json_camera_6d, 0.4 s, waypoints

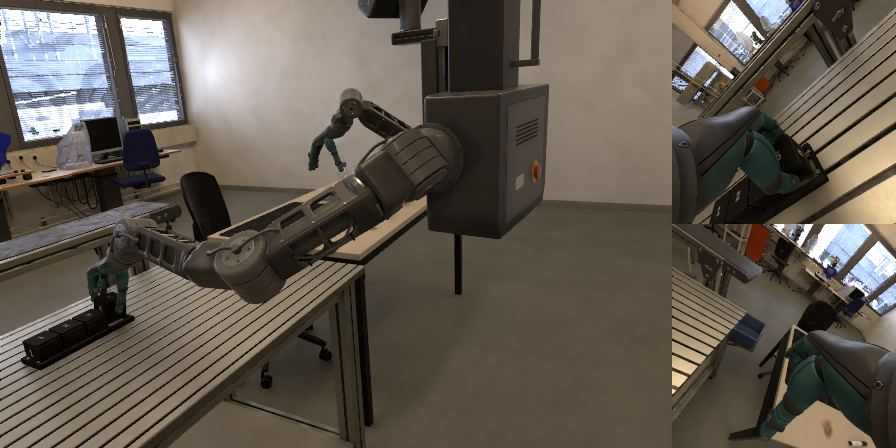R -33 -181 1572, 8 96 28, -81 -11 58, 96, tips 15 -12 123, 21 106 124, 4 106 125, -13 107 122. L -533 188 1155, -11 97 23, 87 21 -45, 44, tips 15 -15 124, 24 -74 125, 6 -74 126, -10 -43 56. Base. Camera 1376, -8 -96 -28
{"right": {"position": [-0.033, -0.181, 1.572], "rotation": [-0.586, 0.271, -0.764, -0.807, -0.106, 0.581], "gripper": 0.096, "thumb": [0.015, -0.012, 0.123], "index": [0.021, 0.106, 0.124], "middle": [0.004, 0.106, 0.125], "ring": [-0.013, 0.107, 0.122]}, "left": {"position": [-0.533, 0.188, 1.155], "rotation": [0.485, -0.147, 0.862, 0.867, 0.206, -0.453], "gripper": 0.044, "thumb": [0.015, -0.015, 0.124], "index": [0.024, -0.074, 0.125], "middle": [0.006, -0.074, 0.126], "ring": [-0.010, -0.043, 0.056]}, "base": [0.000, 0.000, 0.000]}

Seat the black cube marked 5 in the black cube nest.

{"right": {"position": [-0.033, -0.181, 1.572], "rotation": [-0.585, 0.272, -0.764, -0.807, -0.107, 0.581], "gripper": 0.096, "thumb": [0.015, -0.012, 0.123], "index": [0.021, 0.106, 0.124], "middle": [0.004, 0.106, 0.125], "ring": [-0.013, 0.107, 0.122]}, "left": {"position": [-0.524, 0.191, 1.159], "rotation": [0.485, -0.146, 0.862, 0.867, 0.209, -0.452], "gripper": 0.029, "thumb": [0.017, -0.043, 0.117], "index": [0.022, -0.061, 0.122], "middle": [0.005, -0.059, 0.121], "ring": [-0.010, -0.043, 0.056]}, "base": [0.000, 0.000, 0.000]}
